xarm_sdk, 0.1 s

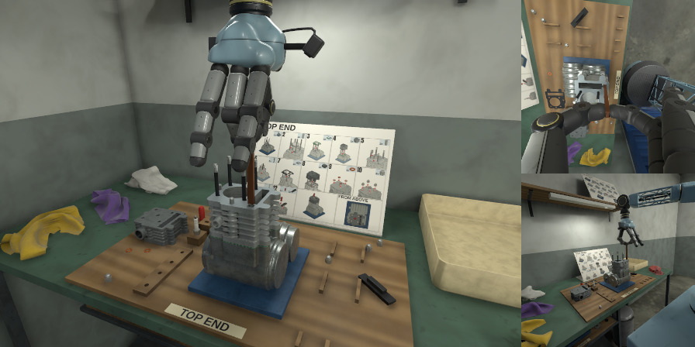R 588 -177 329, -6 0 -100, -99 -13 6, 1, tips 0 -15 157, 30 103 174, 0 10 159, -30 99 175. Base. Camera 204 -407 442, 82 45 -35, 48 -88 -1
arm.set_servo_cartesian([587.6, -177.5, 328.9, 176.5, 0.4, -82.4])
arm.set_gripper_position(6)
arm.move_thumb(0.0, -14.7, 156.6)
arm.move_index(30.3, 102.6, 173.6)
arm.move_middle(0.0, 9.7, 158.9)
arm.move_ring(-30.3, 99.5, 174.8)
base.move(0.0, 0.0, 0.0)

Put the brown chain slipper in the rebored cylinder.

arm.set_servo_cartesian([587.7, -177.6, 319.7, 176.5, 0.4, -82.4])
arm.set_gripper_position(1)
arm.move_thumb(0.0, -5.1, 150.9)
arm.move_index(30.3, 107.8, 170.0)
arm.move_middle(0.0, -6.4, 149.7)
arm.move_ring(-30.3, 99.3, 174.9)
base.move(-0.1, 0.0, 0.0)
